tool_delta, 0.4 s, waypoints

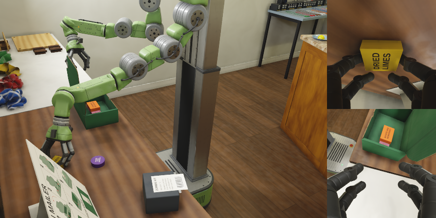R -437 635 1536, 30 77 -57, -71 -22 -67, 59, tips 18 -38 147, 18 38 147, -18 38 146, -18 -37 147. L -396 776 908, -12 88 -45, 96 0 -26, 52, tips 18 33 147, 18 -35 147, -18 -20 144, -18 20 144. Base. Camera 800, 2 50 87, 100 -3 0

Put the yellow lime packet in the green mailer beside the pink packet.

R500500499500500500501t500500500i500501500m500500501r500499500 L483510463500501499485t500491499i500513498m500498501r500502501 B500499500
